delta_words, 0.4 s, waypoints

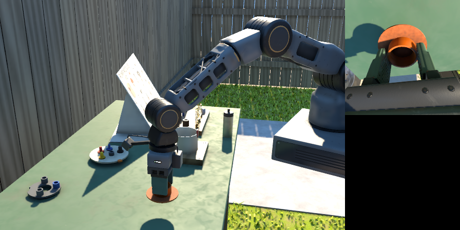R -26 479 809, -1 100 -1, 23 1 97, 46. Base. Camera 561, 0 34 94, 100 0 0

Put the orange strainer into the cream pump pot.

R right 25 up 32 away 140 tipaway 0 close 4
